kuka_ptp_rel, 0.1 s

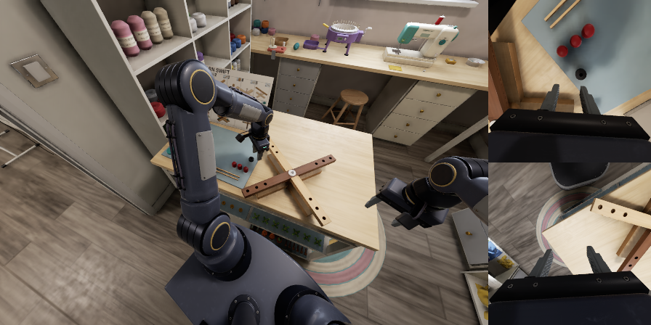R joints -23 9 -6 108 -22 65 35, 399 -175 210, 9 -1 -100, 16 99 1, 64. L joints 7 26 -1 102 -25 52 -24, 451 290 82, 0 0 -100, 52 86 0, 39. Torso joints 469. Base. Head 37 54. Camera 30 45 673, 47 36 -81, 61 -80 0

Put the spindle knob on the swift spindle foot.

R: PTP_REL {A1 -0.07, A2 0.47, A3 0.75, A4 0.68, A5 0.29, A6 -1.26, A7 -2.89}
L: PTP_REL {A1 0.99, A2 0.38, A3 -0.25, A4 -0.15, A5 0.03, A6 -0.65, A7 -1.08}
